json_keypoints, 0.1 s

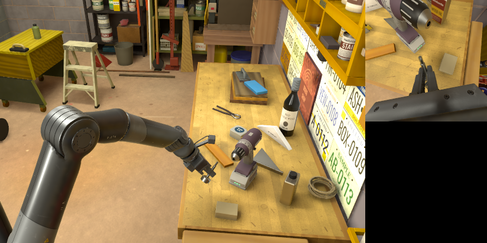R 509 502 133, 57 20 -79, 46 -88 10, 8. Camera 482 -393 939, -7 83 -55, 100 9 0
{"arm": {"points": [440.7, 477.3, 228.1, 503.0, 514.1, 131.3, 515.9, 489.2, 134.3]}}

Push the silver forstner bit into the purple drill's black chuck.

{"arm": {"points": [451.4, 468.5, 248.9, 501.6, 497.1, 143.2, 512.4, 480.4, 145.7]}}
